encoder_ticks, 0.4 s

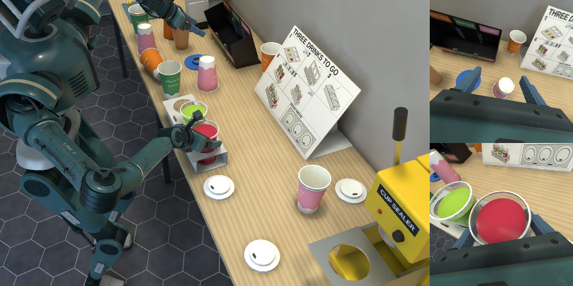R joints 78 44 -102 111 -131 25 31, 490 -28 948, 44 66 -61, 84 -55 0, 96. L joints 72 91 -66 137 -134 77 75, 433 402 1102, 70 32 -64, 42 -91 1, 84. Torso joints 437. Base. Camera 578 -1022 1927, -4 70 -71, 100 5 0
2935,2546,892,3306,555,2332,2404,96,2865,3081,1292,3606,525,2930,2904,84,437,0,0,2048

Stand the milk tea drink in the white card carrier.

2993,2651,881,3411,622,2355,2365,96,2865,3081,1293,3606,525,2930,2904,84,437,0,0,2048
